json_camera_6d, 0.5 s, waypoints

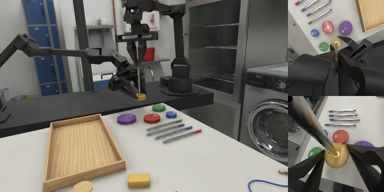R -16 -2 757, 54 80 -26, -67 22 -70, 47. L -22 -119 725, 5 97 25, -96 -2 28, 7. Camera 294, -5 -96 -29
{"right": {"position": [-0.016, -0.002, 0.757], "rotation": [0.504, -0.558, -0.659, -0.674, 0.223, -0.705], "gripper": 0.047}, "left": {"position": [-0.022, -0.119, 0.725], "rotation": [-0.272, 0.257, -0.927, -0.961, -0.019, 0.277], "gripper": 0.007}}

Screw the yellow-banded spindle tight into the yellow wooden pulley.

{"right": {"position": [-0.016, -0.002, 0.757], "rotation": [0.507, -0.559, -0.656, -0.672, 0.221, -0.707], "gripper": 0.042}, "left": {"position": [-0.022, -0.119, 0.726], "rotation": [0.023, 0.251, -0.968, -0.998, 0.057, -0.009], "gripper": 0.020}}
